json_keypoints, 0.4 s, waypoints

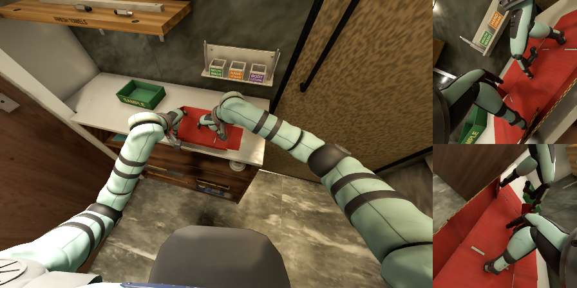R 540 64 811, 12 -5 -99, 38 93 0, 58, tips 13 -9 102, 13 88 104, 5 37 63. L 537 172 851, 31 7 -95, -91 32 -28, 60, tips 13 10 104, 13 -89 103, 5 -37 63. Base. Camera 175 5 1284, 54 4 -84, 6 -100 -1
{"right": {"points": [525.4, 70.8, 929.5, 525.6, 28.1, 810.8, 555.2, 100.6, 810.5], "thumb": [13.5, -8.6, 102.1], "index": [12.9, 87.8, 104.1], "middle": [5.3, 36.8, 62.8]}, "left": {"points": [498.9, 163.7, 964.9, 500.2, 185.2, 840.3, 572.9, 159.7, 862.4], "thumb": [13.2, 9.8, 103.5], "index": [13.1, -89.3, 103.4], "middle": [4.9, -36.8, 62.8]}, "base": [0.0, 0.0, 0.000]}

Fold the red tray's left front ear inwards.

{"right": {"points": [528.0, 70.8, 918.2, 529.6, 32.3, 800.2, 554.1, 91.0, 798.5], "thumb": [16.8, -5.9, 102.8], "index": [13.7, 73.8, 107.0], "middle": [5.4, 36.9, 62.8]}, "left": {"points": [501.1, 163.2, 963.4, 501.5, 184.9, 838.5, 575.6, 158.9, 860.9], "thumb": [14.0, 11.8, 102.5], "index": [13.0, -89.3, 103.4], "middle": [4.9, -36.8, 62.9]}, "base": [0.0, -0.2, 0.000]}
